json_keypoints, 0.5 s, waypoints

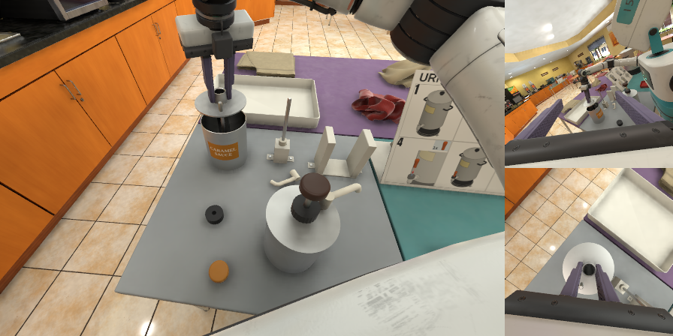R 597 -80 221, 25 3 -97, 10 -100 -1, 31. L 318 361 467, 37 -92 -10, -89 -33 -31, 128. Base. Head -17 50. Camera 144 -23 475, 61 -19 -77, -30 -96 0
{"right": {"points": [567.2, -83.7, 337.5, 594.8, -54.9, 221.5, 599.7, -105.4, 221.2]}, "left": {"points": [273.5, 471.4, 478.8, 251.8, 336.3, 444.6, 384.2, 384.8, 489.8]}, "base": [0.0, 0.0, 0.000], "head": [-0.301, 0.872]}

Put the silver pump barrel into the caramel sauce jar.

{"right": {"points": [566.8, -84.0, 290.7, 595.6, -70.5, 174.5, 597.6, -90.4, 174.4]}, "left": {"points": [272.9, 471.4, 478.9, 251.3, 336.3, 444.8, 383.6, 384.8, 490.0]}, "base": [-0.2, 0.0, 0.000], "head": [-0.299, 0.870]}
